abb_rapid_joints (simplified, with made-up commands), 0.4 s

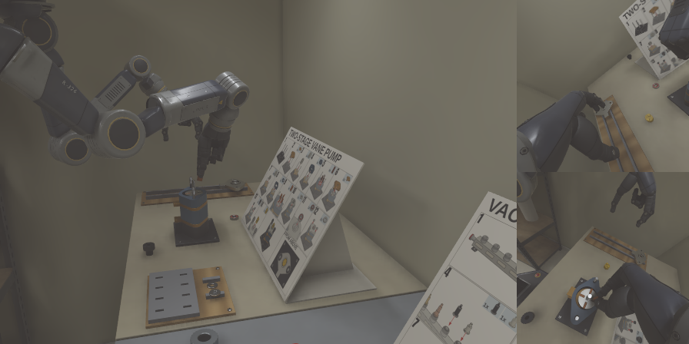R joints -21 51 -13 48 40 -96 -51, 465 95 1017, -27 -18 -94, -4 98 -18, 0, tips 15 36 125, 17 51 125, 6 45 63, -10 42 56, -22 42 51. L joints 30 14 3 114 19 -95 -25, 434 344 1068, 1 -1 -100, -100 0 -1, 81, tips 15 1 124, 24 -95 125, 6 -95 125, -10 -41 66, -21 -39 60. Torso joints 752. Base. Camera 383 -959 1308, 21 94 -27, 97 -22 -2
T_ROB_R: MoveAbsJ [-21.3,50.7,-12.5,48.4,40.5,-95.9,-51.0], v10, fine, tool0;
T_ROB_R: g_MoveTo 0.0;
T_ROB_R: Set_thumb [14.9,36.2,124.7];
T_ROB_R: Set_index [16.7,50.8,125.3];
T_ROB_R: Set_middle [6.1,44.8,62.5];
T_ROB_R: Set_ring [-10.4,42.2,56.2];
T_ROB_R: Set_little [-22.0,42.3,50.9];
T_ROB_L: MoveAbsJ [29.9,14.1,2.6,113.6,18.8,-94.8,-25.3], v10, fine, tool0;
T_ROB_L: g_MoveTo 80.9;
T_ROB_L: Set_thumb [15.2,1.1,124.0];
T_ROB_L: Set_index [24.2,-95.0,125.4];
T_ROB_L: Set_middle [6.3,-94.5,125.2];
T_ROB_L: Set_ring [-9.6,-40.6,65.8];
T_ROB_L: Set_little [-21.1,-39.3,59.7];
Set_torso [751.7];
Set_base [0.0,0.0,0.0];

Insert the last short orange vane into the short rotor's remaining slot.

T_ROB_R: MoveAbsJ [-21.3,49.4,-12.6,46.3,40.2,-92.7,-53.0], v60, fine, tool0;
T_ROB_R: Set_thumb [16.1,49.4,120.7];
T_ROB_R: Set_index [17.7,43.0,122.0];
T_ROB_R: Set_middle [6.1,44.8,62.4];
T_ROB_R: Set_ring [-10.1,42.0,56.5];
T_ROB_R: Set_little [-21.6,42.3,50.7];
T_ROB_L: MoveAbsJ [29.9,14.1,2.6,113.6,18.8,-94.8,-25.4], v10, fine, tool0;
T_ROB_L: g_MoveTo 80.8;
T_ROB_L: Set_thumb [15.2,0.8,123.8];
T_ROB_L: Set_index [24.3,-94.8,125.4];
T_ROB_L: Set_middle [6.3,-94.3,125.2];
T_ROB_L: Set_ring [-9.6,-40.6,65.3];
T_ROB_L: Set_little [-20.9,-38.7,59.7];
